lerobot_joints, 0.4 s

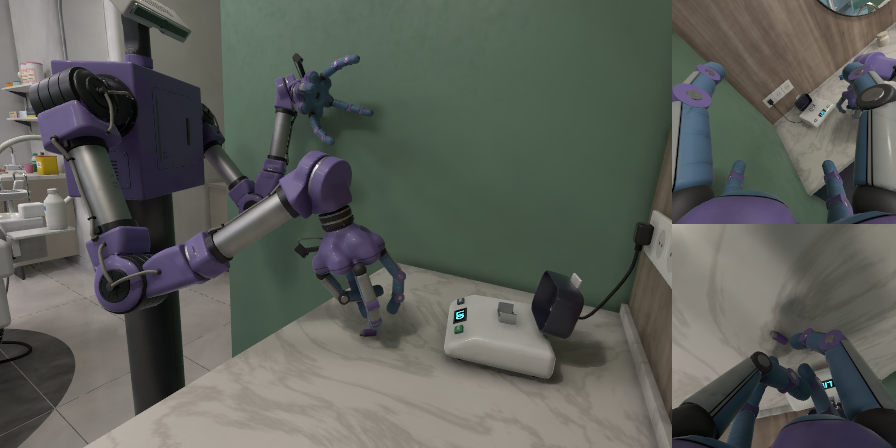R joints 20 16 105 65 -132 37, 633 -341 945, 35 0 -94, 90 26 34, 0, tips 0 31 133, 25 0 179, 0 44 179, -25 0 179. L joints 35 -12 137 81 -126 133, 549 48 1371, 68 -71 -19, -69 -70 18, 195, tips 0 110 179, 110 0 179, 0 -110 179, -110 0 179. Camera 592 -950 1254, -4 97 -22, 100 5 4
{"right_j1.pos": 20.4, "right_j2.pos": 16.1, "right_j3.pos": 105.2, "right_j4.pos": 65.1, "right_j5.pos": -131.8, "right_j6.pos": 37.5, "right_grip.pos": 0, "right_thumb_x.pos": 0.0, "right_thumb_y.pos": 31.0, "right_thumb_z.pos": 132.6, "right_index_x.pos": 25.1, "right_index_y.pos": 0.0, "right_index_z.pos": 179.0, "right_middle_x.pos": 0.0, "right_middle_y.pos": 44.3, "right_middle_z.pos": 178.6, "right_ring_x.pos": -25.1, "right_ring_y.pos": 0.0, "right_ring_z.pos": 179.0, "left_j1.pos": 35.3, "left_j2.pos": -11.6, "left_j3.pos": 136.8, "left_j4.pos": 81.2, "left_j5.pos": -126.4, "left_j6.pos": 133.2, "left_grip.pos": 100, "left_thumb_x.pos": 0.0, "left_thumb_y.pos": 109.8, "left_thumb_z.pos": 178.8, "left_index_x.pos": 109.8, "left_index_y.pos": 0.0, "left_index_z.pos": 178.8, "left_middle_x.pos": 0.0, "left_middle_y.pos": -109.8, "left_middle_z.pos": 178.8, "left_ring_x.pos": -109.8, "left_ring_y.pos": 0.0, "left_ring_z.pos": 178.8}

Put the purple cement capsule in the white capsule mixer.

{"right_j1.pos": 20.1, "right_j2.pos": 16.2, "right_j3.pos": 105.1, "right_j4.pos": 64.6, "right_j5.pos": -131.1, "right_j6.pos": 37.0, "right_grip.pos": 0, "right_thumb_x.pos": 0.0, "right_thumb_y.pos": 30.9, "right_thumb_z.pos": 132.1, "right_index_x.pos": 24.8, "right_index_y.pos": 0.0, "right_index_z.pos": 178.9, "right_middle_x.pos": 0.0, "right_middle_y.pos": 45.0, "right_middle_z.pos": 179.1, "right_ring_x.pos": -24.8, "right_ring_y.pos": 0.0, "right_ring_z.pos": 178.9, "left_j1.pos": 35.2, "left_j2.pos": -11.7, "left_j3.pos": 136.8, "left_j4.pos": 81.1, "left_j5.pos": -126.2, "left_j6.pos": 133.1, "left_grip.pos": 100, "left_thumb_x.pos": 0.0, "left_thumb_y.pos": 109.8, "left_thumb_z.pos": 178.8, "left_index_x.pos": 109.9, "left_index_y.pos": 0.0, "left_index_z.pos": 178.8, "left_middle_x.pos": 0.0, "left_middle_y.pos": -109.9, "left_middle_z.pos": 178.8, "left_ring_x.pos": -109.9, "left_ring_y.pos": 0.0, "left_ring_z.pos": 178.8}
